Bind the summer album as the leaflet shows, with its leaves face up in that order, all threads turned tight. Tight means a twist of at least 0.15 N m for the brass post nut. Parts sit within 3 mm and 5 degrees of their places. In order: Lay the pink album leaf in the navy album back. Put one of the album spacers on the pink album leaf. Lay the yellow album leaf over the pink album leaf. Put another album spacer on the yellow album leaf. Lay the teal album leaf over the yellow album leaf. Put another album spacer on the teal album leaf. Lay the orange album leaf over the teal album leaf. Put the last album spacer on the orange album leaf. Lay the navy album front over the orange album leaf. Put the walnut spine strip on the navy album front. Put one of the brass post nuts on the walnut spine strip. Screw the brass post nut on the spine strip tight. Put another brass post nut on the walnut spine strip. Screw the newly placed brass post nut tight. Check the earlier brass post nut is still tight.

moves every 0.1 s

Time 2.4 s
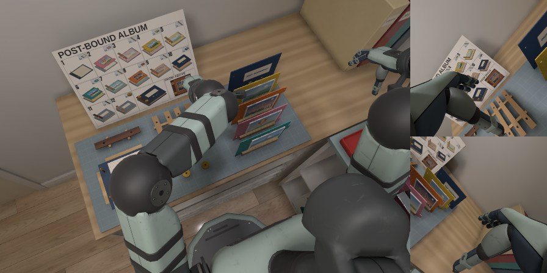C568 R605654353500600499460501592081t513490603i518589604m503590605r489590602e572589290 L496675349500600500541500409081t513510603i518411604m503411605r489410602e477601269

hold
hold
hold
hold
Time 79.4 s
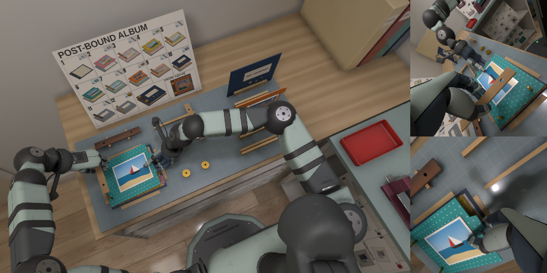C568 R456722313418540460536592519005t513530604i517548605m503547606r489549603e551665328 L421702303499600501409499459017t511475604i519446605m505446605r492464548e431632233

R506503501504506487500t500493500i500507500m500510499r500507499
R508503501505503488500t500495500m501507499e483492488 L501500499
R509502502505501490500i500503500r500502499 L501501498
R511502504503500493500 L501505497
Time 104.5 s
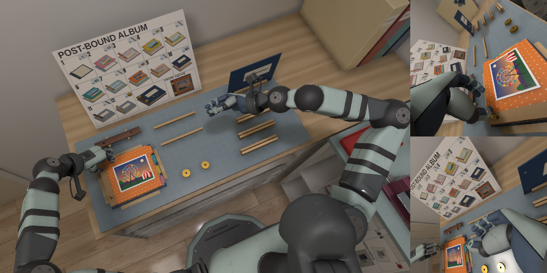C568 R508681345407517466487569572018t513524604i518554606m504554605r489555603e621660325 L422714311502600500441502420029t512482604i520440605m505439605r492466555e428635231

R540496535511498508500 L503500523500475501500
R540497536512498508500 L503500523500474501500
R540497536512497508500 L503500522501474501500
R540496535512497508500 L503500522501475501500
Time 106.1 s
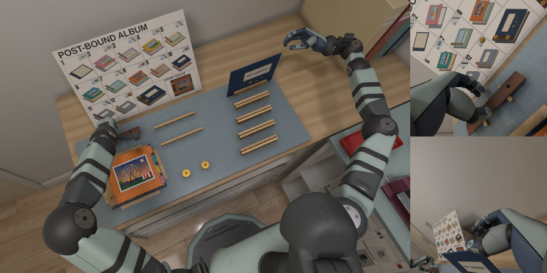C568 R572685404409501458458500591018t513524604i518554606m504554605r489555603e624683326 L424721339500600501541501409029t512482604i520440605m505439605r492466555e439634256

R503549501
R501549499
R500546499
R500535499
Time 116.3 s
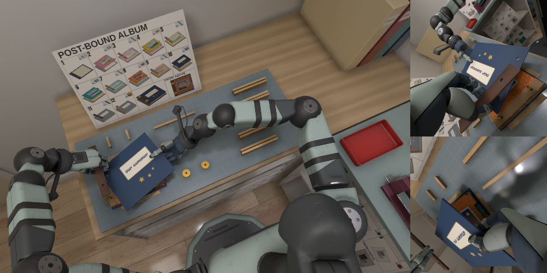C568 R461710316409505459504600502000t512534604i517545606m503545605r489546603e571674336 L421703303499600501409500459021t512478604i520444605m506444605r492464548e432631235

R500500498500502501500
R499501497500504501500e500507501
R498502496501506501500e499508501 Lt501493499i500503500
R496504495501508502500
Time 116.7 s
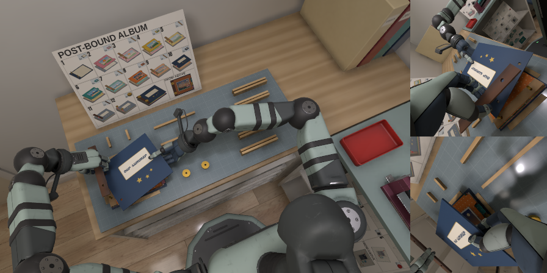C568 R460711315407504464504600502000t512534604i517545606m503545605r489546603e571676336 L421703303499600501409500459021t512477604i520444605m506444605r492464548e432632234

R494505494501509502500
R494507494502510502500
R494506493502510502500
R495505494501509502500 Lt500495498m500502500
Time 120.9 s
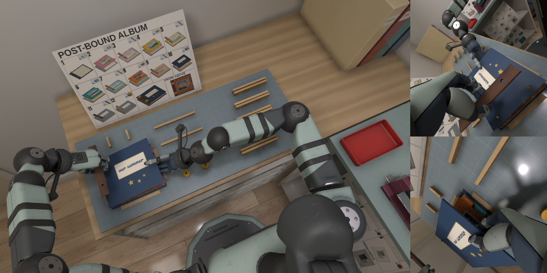C568 R456718313401505486504600507000t512534604i517545606m503545605r489546603e565679335 L421703303499600501409500459020t511477604i519444605m505444605r492464548e432632234

R503500500501497495500t500501500i500499500m500499500
R503501501501495491500t500499500i500501500m500501500r500501500
R503501501502492488500
R503501501502491487500t500499500i500502500m500501500r500502500
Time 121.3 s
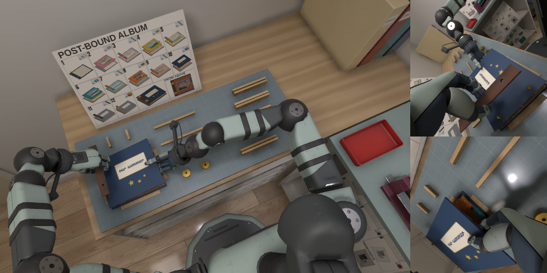C568 R457719313405520477518598511002t512531604i517545606m503546605r489546603e562674334 L421703303499600501409499459020t511477604i519444605m505444605r492464548e432632234

R503501501502491486500i500505501m500502500r500502500
R503501501502491485500t500496500i500508500m500505500r500505500 Lt501493499
R503501501502492485500t500492500i500512499m500507500r500508500
R504502502503494486500i500511496m500506500r501507500 L502499499
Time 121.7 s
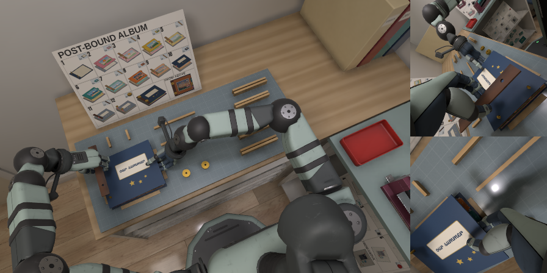C568 R458721314415541466537591517014t512526604i517553606m503552605r489553603e553665329 L421703303499600501409500459020t511477604i519444605m505444605r492464548e432632234

R505502502503496487500t501496500i500506498 L502500498
R507502502504498488500i501500500 L502504497
R509501502504499490500r500500499 L501508495501500499500
R511500503503500493500i500497501 L501514491
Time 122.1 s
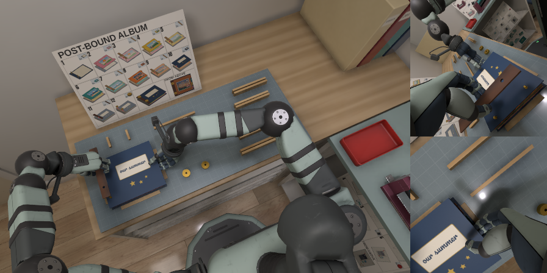C568 R461722315424556467551583523019t513524604i518555605m503554605r489555602e547659324 L421706301500600501409501459020t512477605i519444605m505444605r492464548e431632234

R513499505502500496500 L501518490501500499500
R514495507500500499500 L501519490501500499500t502494498
R514491507499500503500e515503510 L501518492501501499500
R510487507498500507500 L501515494
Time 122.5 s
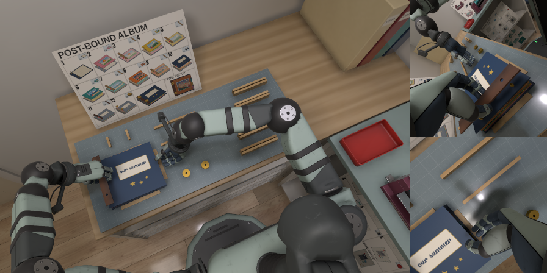C568 R466719318424555467550583523018t513524604i517554605m503554605r489555602e551658326 L421714297502600503409503459020t513477604i519444605m505444605r492464548e429634233

R506485508496500510500 L501512496501500500500
R501484507495500512500 L501507498e495506499
R496485505494500512500 L501504499
R495488503495500510500
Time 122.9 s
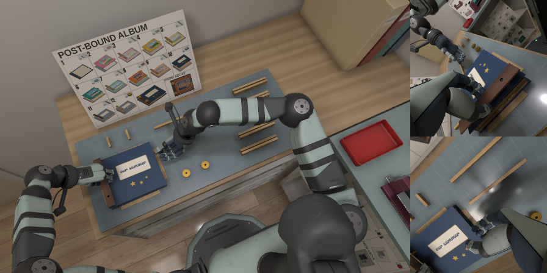C568 R465713321416539463536592516018t513524604i517554605m503554605r489555602e560661331 L421718297502600503409503459020t513477604i519444605m505444605r492464548e428636233

R497492502497500507500
R500496501499500504500
Lt500493499
hold
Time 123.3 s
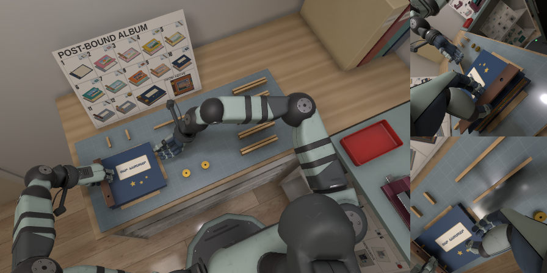C568 R464711321414534463531594514018t513524604i517554605m503554605r489555602e562662332 L421718297502600503409503459020t513477604i519444605m505444605r492464548e428636233

hold
hold
L502500500
L502501500499500501500
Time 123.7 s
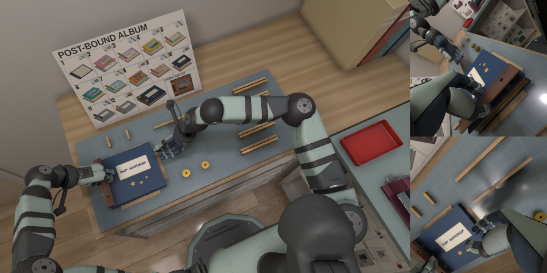C568 R464711321414534463531594514018t513524604i517554605m503554605r489555602e562662333 L421718297502600503409503459020t512477604i519444605m505444605r492464548e428636233

L502502499
L502503499499499501500
L502503499
L501502500
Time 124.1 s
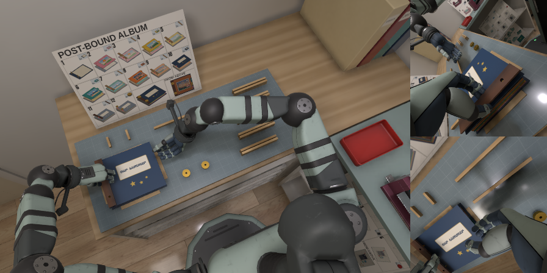C568 R464711321414534463531594514018t513524604i517554605m503554605r489555602e562662333 L421720297501600502409501458020t512477604i519444605m505444605r492464548e428636234

L501501500
L501502499
L502502499
L502501499
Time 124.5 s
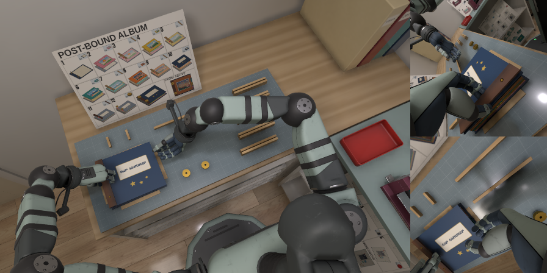C568 R464711321414534463531594514018t513524604i517554605m503554605r489555602e562662332 L421721297501600502409501458020t512477604i519444605m505444605r492464548e428636234

L501500499
hold
hold
hold
L502502500
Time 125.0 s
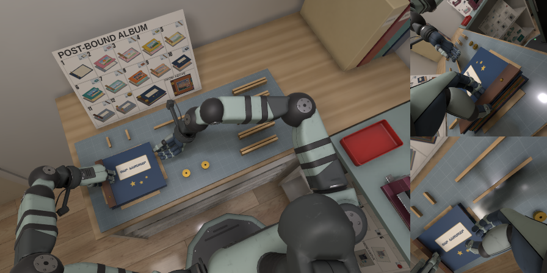C568 R464711321414534463531594514018t513524604i517554605m503554605r489555602e562662332 L421721297501600502409501458020t512477604i519444605m505444605r492464548e428636234

L502505500
hold
L501503499
hold
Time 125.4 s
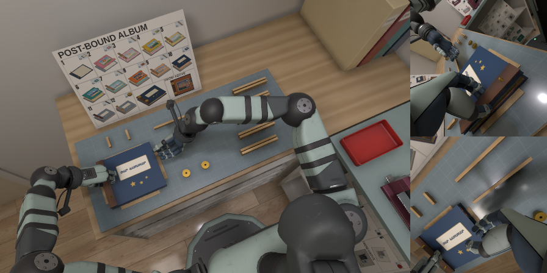C568 R464711322414534463531594514018t513524604i517554605m503554605r489555602e562662333 L421723297501600502409501458020t512477605i519444605m505444605r492464548e427637235

hold
R507497502 Lt499495499i500502500
R514495507501499501500 Lt500498500i500501500m500501500
R525492512 Lt500501500i500499500m500499500
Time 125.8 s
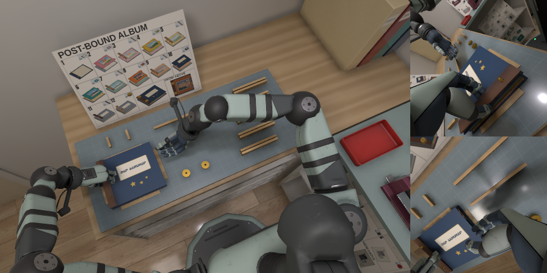C568 R468710324414534462530594515018t513524604i517554605m503554605r489555602e565662333 L421723297501600502409501458021t512478605i519444605m505444605r492464548e427637235

R534489517501499501500 L501498500
R539487521502499502500 L501495499t500501500m500499500
R541486522502499502500 L502492499i500499500m500499500
R542486522501499502500 L506486500t500503500i500497500m500497500
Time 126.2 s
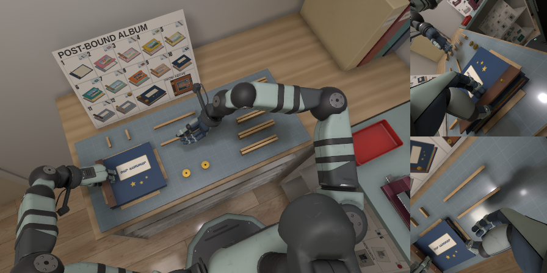C568 R485704333414533462528594518018t513524604i517554605m503554605r489555602e582660335 L421720297501600502409501458024t512479605i519443605m505442605r492464548e428636234

R542486522501499502500 L511481500t500507500i500493500m500493500r500501502
R543487523502499502500e535502497 L523482502499499501500r500501504
R543487523502498502500e533501495 L535486504499498501500t501505500r500502505
R542487523502498502500 L544492506499498500500r500501505
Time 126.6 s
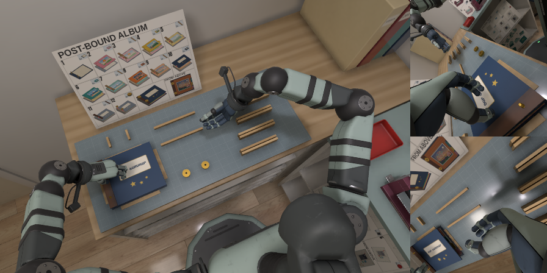C568 R504699344413531461524595521018t513524604i517554605m503554605r489555602e598659334 L433714299500600501410500457037t512486605i519436605m505436605r492466552e432631232

R542486522502499502500 L549496506500498500500
R542486522501499502500 L551499506500498500500r500500502
R541486522501499502500 L551499506500498500500
R539487521502499501500 L551499506500497500500
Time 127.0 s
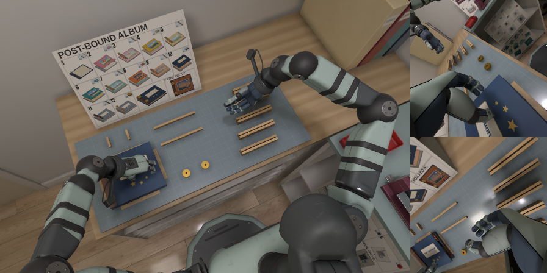C568 R522693354413529460521595523018t513524604i517554605m503554605r489555602e610657330 L455713303500600500411500454038t513486605i519436605m505436605r492466555e437626233

R535489519502499501500e513490491 L551500506500497500500e508495511
R526491513e509489492 L550500506500498500500
R516494508501500501500e505491494 L548501506500498499500
R507497504 L542505505500498499500
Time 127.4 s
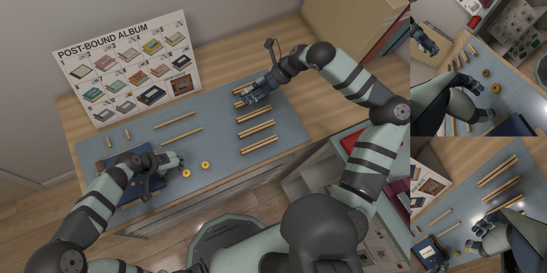C568 R532690360413528460519595525018t513524604i517554605m503554605r489555602e616653326 L477714306500600500413500450038t513486605i519436605m505436605r492466555e441623239

L534509503
L521514502501499500500
L510518500
L503515499
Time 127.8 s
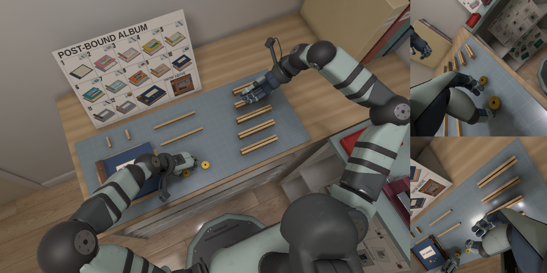C568 R532690360413528460519595525018t513524604i517554605m503554605r489555602e616653326 L485719308499600500414499449038t513486605i519436605m505436605r492466555e444624247

L500510499
R500499498 L499505499
hold
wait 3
R499500498
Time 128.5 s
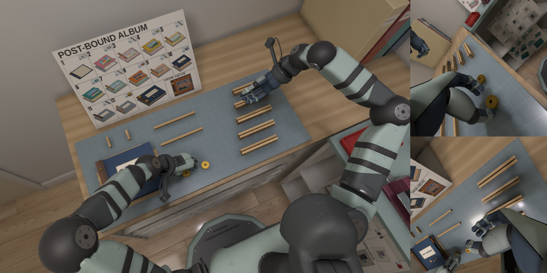C568 R532689360413528460519595525018t513524604i517554605m503554605r489555602e616653326 L485722308500600500414500449038t513486605i519436605m505436605r492466555e444626249

L499500498
hold
L499499499
hold
hold
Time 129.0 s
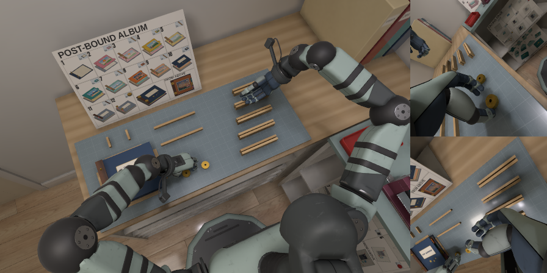C568 R532690360413528460519595525018t513524604i517554605m503554605r489555602e616653326 L485722308500600500414500449038t513486605i519436605m505436605r492466555e444626249

L500502499
L500504499
L500507499
L501509499
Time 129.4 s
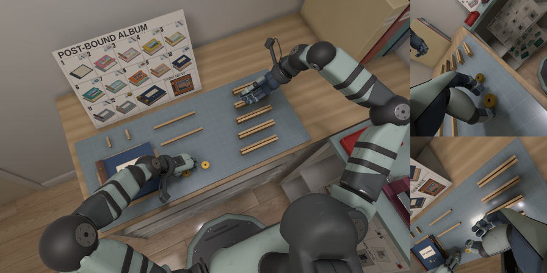C568 R532690360413528460519595525018t513524604i517554605m503554605r489555602e616653326 L485724308500600500414500449038t513486605i519436605m505436605r492466555e443627250

L501508498
L500507498
R499499498 L500505499
L500503499
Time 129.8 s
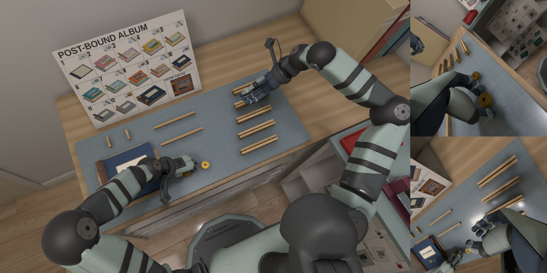C568 R532690360413528460519595525018t513524604i517554605m503554605r489555602e616653326 L485728307500600500414500449038t513486605i519436605m505436605r492466555e443628252

hold
hold
hold
Lt500496500i500503500m500504500
Lt500492500i500507500m500507500
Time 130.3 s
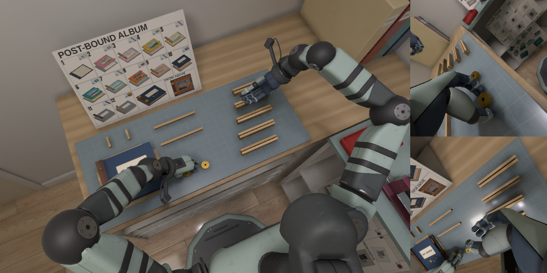C568 R532690360413528460519595525018t513524604i517554605m503554605r489555602e616653326 L485728307500600500414500449037t513486605i519436605m505436605r492466555e443628253

Lt500489500i500510500m500510500
Lt500497500i500501500m500501500
Lt500491498i500504499m500504499r500500499
Lt501486496i500506498m500506497r500500497
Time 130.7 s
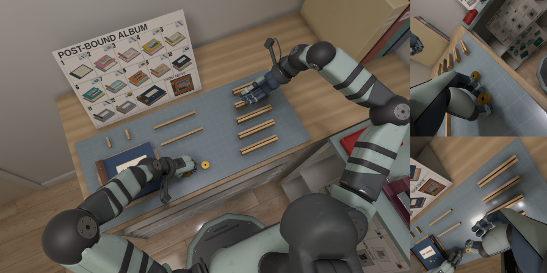C568 R532690360413528460519595525018t513524604i517554605m503554605r489555602e616653326 L485728307500600500414500449021t513477604i520443605m505443605r492466555e443628253

Lt501488497m500507498
hold
Lr500500498
Lt501489497m500506498r500500498
Lt501488497i499506499r500500498
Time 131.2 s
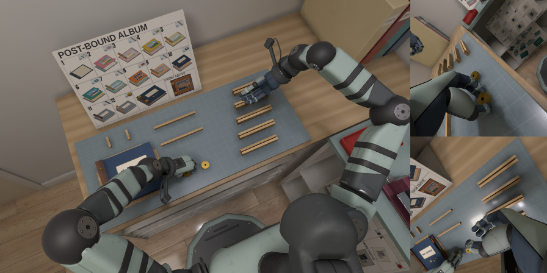C568 R532690360413528460519595525018t513524604i517554605m503554605r489555602e616653326 L485728307500600500414500449019t513476604i520444605m505444605r492466551e443628253

Lm500507498r500500498
L500496499r500500498
L500490499t501487496r500499498
L498482498500499500500
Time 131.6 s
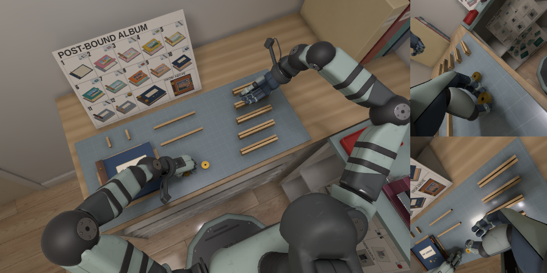C568 R532690360413528460519595525018t513524604i517554605m503554605r489555602e616653326 L485727308500600500414500449018t513476604i520445605m505445605r492466549e443627251

L496473497500497500500i499506498r500499499
L490472495500491500500t501486496r500499499
L480478492500482500500i499507498m500508497
L471486489500475500500r500499499
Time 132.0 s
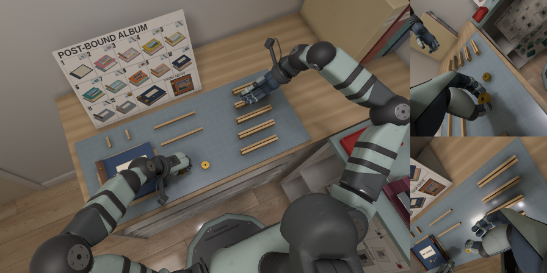C568 R532690360413528460519595525018t513524604i517554605m503554605r489555602e616653326 L480715306500600500422500437018t513475604i520445605m505444605r492465547e443622240

L466494487500470500500t502485495
L463498486500467500500
L462498486500466500500t502484495i498507498
L464498487500468500500e498499474
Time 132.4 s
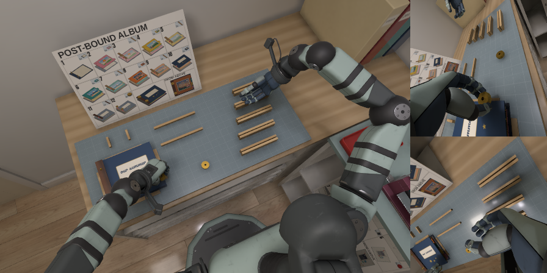C568 R531690360413528460519595525018t513524604i517554605m503554605r489555602e616653326 L464714300500600500461500408018t513475604i520445605m506444605r492464547e441620224

L468499489500472501500e480517473
L470499489500473501500e462538471
L467498488500471501500e463543475
L463498487500468501500e476533484
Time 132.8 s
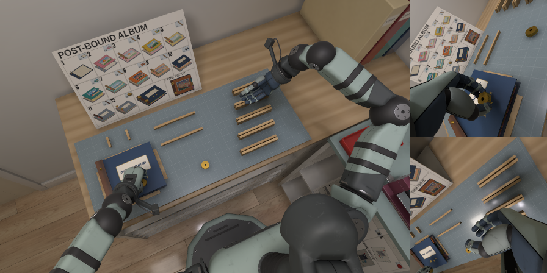C568 R531690360413528460519595525018t513524604i517554605m503554605r489555602e616653326 L450714295500600500505500400018t513475604i520445605m506444605r492464547e429633211

L466498487500467501500e489516496
L472498489500466501500e496503507
L479498492500466501500e501494521
L485499495499466501500e508484532
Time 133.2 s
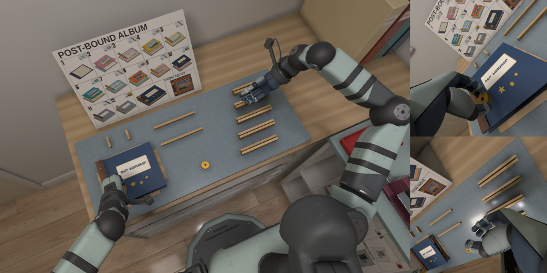C568 R531690360413528460519595525018t513524604i517554605m503554605r489555602e616653326 L437713290500600501554500416018t513475604i520445605m506444605r492464547e426637212

L489499496499466500500e518474538
L491499496500466500500
L492498496500466501500
L492499496500466501500
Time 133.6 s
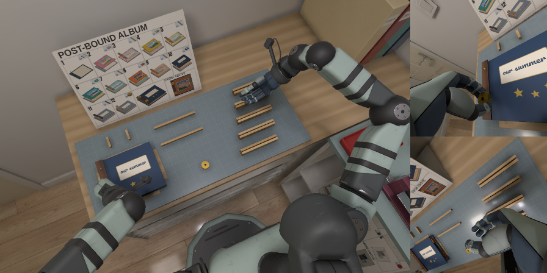C568 R532690360413528460519595525018t513524604i517554605m503554605r489555602e616653326 L432713288500600499588500453018t513475604i520445605m506444605r492464547e435626229

L491499496501466500500e530484535
L491499496501466500500e530486531
L491499496500467500500e526491529
L492501496500469500500e522495527
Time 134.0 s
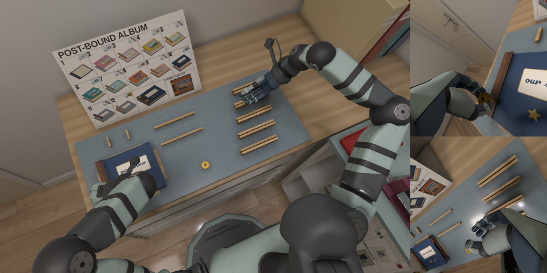C568 R532690360413528460519595525018t513524604i517554605m503554605r489555602e616653326 L428713287500600500600500503018t513475604i520445605m506444605r492464547e447620242

L493504496500475500500e514501523
L495506497500482500500e509503518
L497507497500491500500e507502513
L499505498500497500500t501485495m499509496e506501508
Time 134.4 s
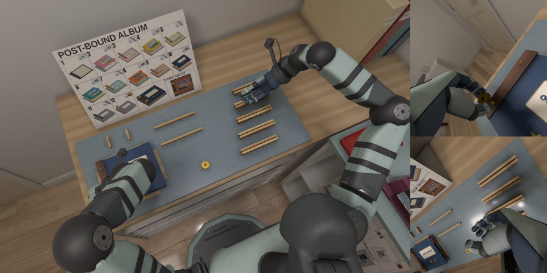C568 R532690360413528460519595525018t513524604i517554605m503554605r489555602e616653326 L426715286500600500595500531018t513475604i520445605m506444605r492464547e452620250

L500503498e504501505
hold
hold
L498499505
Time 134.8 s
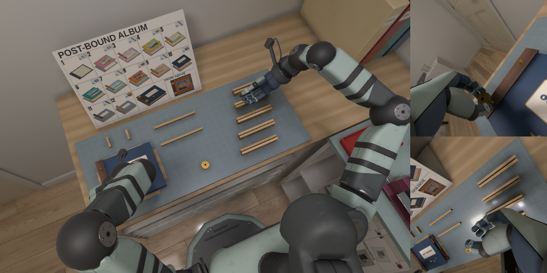C568 R532690360413528460519595525018t513524604i517554605m503554605r489555602e616653326 L426716286500600500595500532018t513475604i519445605m505445605r492464547e453620251

L495499511
L493500517
L491501522
L491503523
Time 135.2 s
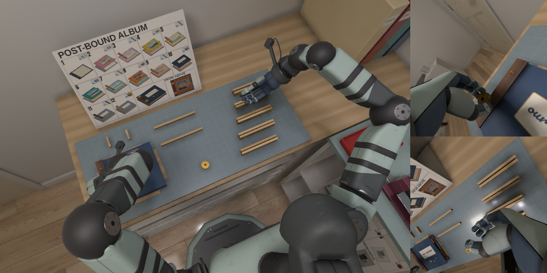C568 R532690360413528460519595525018t513524604i517554605m503554605r489555602e616653326 L423717293500600499595500532018t513475604i519445605m505445605r492464547e454622256

L491505520
L494506512
L497507506
L499506502
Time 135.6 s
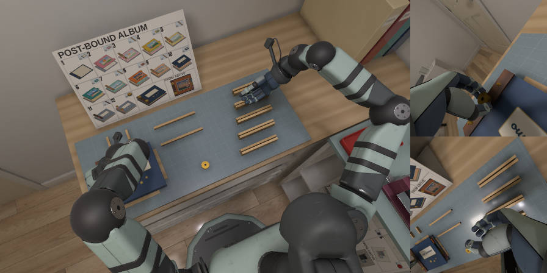C568 R532690360413528460519595525018t513524604i517554605m503554605r489555602e616653326 L420719299500600499595500532018t513475604i519445605m505445605r492464547e454626261

L500504499
L500503498501500500500
L500503499
L500503499
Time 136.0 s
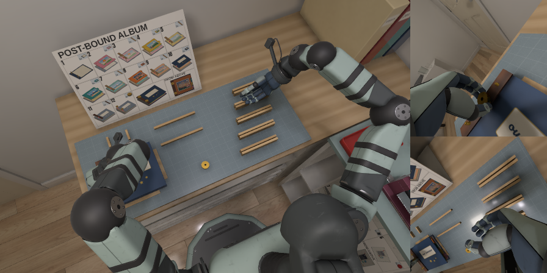C568 R532690360413528460519595525018t513524604i517554605m503554605r489555602e616653326 L420720300500600500595500532018t513475604i519445605m505445605r492464547e454627262

hold
Lt500485495m500508497
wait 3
L501501498
hold
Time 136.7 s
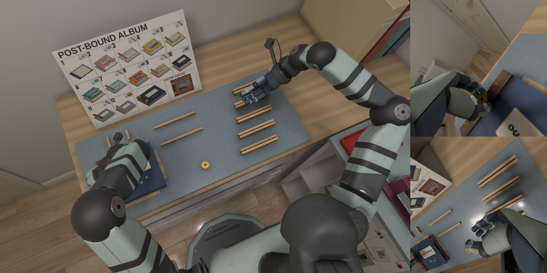C568 R532690360413528460519595525018t513524604i517554605m503554605r489555602e616653326 L420721300500600500595500532018t513475604i519445605m504445605r492464547e454627262

L501500499
hold
L501499498
L501500498
